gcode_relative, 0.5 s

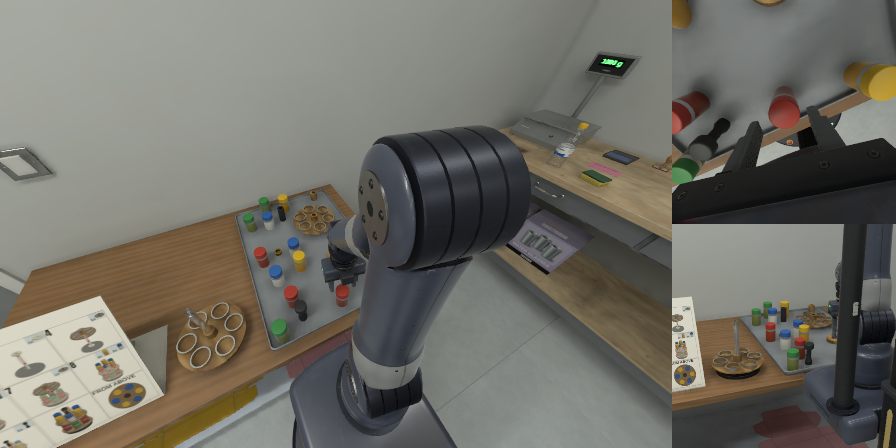R 306 -52 109, 0 0 -100, -20 -98 0, 56. Base. Camera 13 117 708, 63 -31 -71, -45 -89 0

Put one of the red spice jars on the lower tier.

G91 G1 X-0.1 Y0.4 Z-36.1 A0.0 B0.0 C-0.5 S56.2
